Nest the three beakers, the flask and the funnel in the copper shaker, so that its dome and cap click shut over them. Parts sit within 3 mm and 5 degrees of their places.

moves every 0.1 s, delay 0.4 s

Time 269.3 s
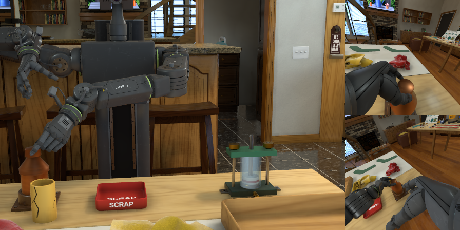C511 R403540579573562471443531424081t513490603i518589604m503590605r489590602l476588586e324510655 L410576530430569483478501598022t511485604i512438605m505464555r492466550l482467545e499540602

L501501501t500501500i500501500m500500501r500500501l500500501
Li500499500
L501501502t500501500i500498500
Lt500501500i500498500
Lt500502500i500497500
L501495501t500507500i500492500m500500503r500500502l500500501
L502487501t501511500i501488500m500500505l500500503
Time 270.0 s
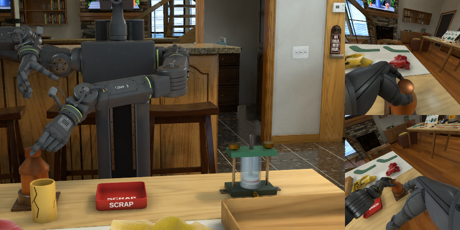C511 R403540580573562471443531424081t513490603i518589604m503590605r489590602l476588586e324510655 L410576530430569483478501598025t511487605i512437605m505464555r492466549l482467545e499540602

L506480502t501509500m500500505
L514479505500499500500t501505500m500500504r500500502l500500503
L527483510500498500500e530491500
L542490514501496500500r500500502e543492502
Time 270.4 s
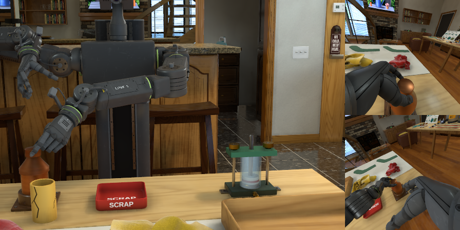C511 R403540579573562471443531424081t513490603i518589604m503590605r489590602l476588586e324510655 L410576531430569483478501598031t511491605i512431605m505464557r492467551l482467546e499540602

L553497518501495499500m500500501r500500502l500500501e551497505
L560504520501494499500e555501509
L561509521502494498500e555504513
L560511520502494498500r500500501e552505516
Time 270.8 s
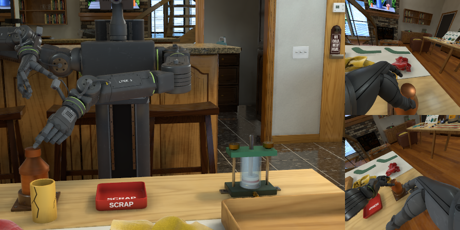C511 R403540580573562471443531424081t513490603i518589604m503590605r489590602l476588586e324510655 L414570532430569482477502597042t512498605i513423605m505464561r492467553l482467549e504537601

L553512518502495499500e544504516
L542511514501496499500
L528508510
hold
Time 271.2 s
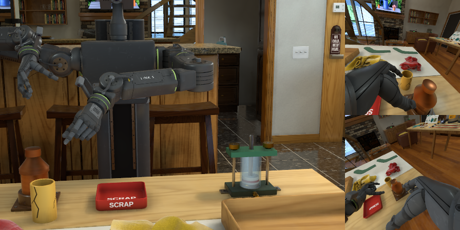C511 R403540580573562471443531423081t513490603i518589604m503590605r489590602l476588586e324510655 L432570537432570478470501596042t512498605i513423605m505464562r492467555l482467550e522537604

L506502503
hold
hold
hold
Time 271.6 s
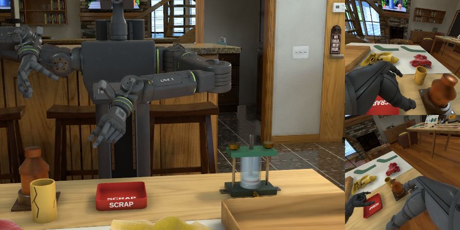C511 R403540580573562471443531424081t513490603i518589604m503590605r489590602l476588586e324510655 L447574542434571476466500594042t512498605i513423605m505464562r492467555l482467550e535538609

hold
L501499501
hold
hold
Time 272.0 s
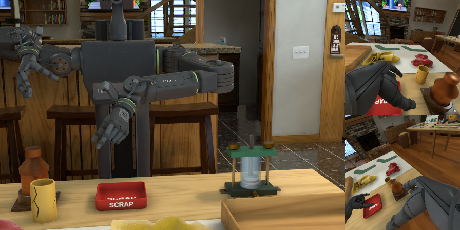C511 R403540580573562471443531424081t513490603i518589604m503590605r489590602l476588586e324510655 L448574543434572476466500594042t512498605i513423605m505464562r492467555l482467550e536538610

hold
hold
hold
hold
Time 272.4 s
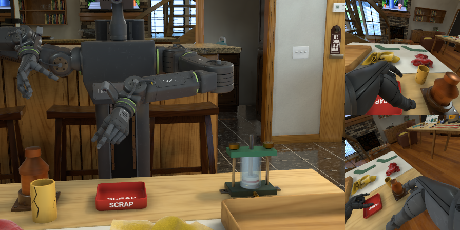C511 R403540580573562471443531424081t513490603i518589604m503590605r489590602l476588586e324510655 L448574543435572476466500594042t512498605i513423605m505464562r492467555l482467550e536538610

hold
hold
hold
hold
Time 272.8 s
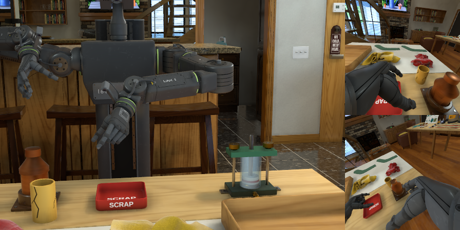C511 R403540580573562471443531424081t513490603i518589604m503590605r489590602l476588586e324510655 L448574543435572476466500594042t512498605i513423605m505464562r492467555l482467550e536538610

done
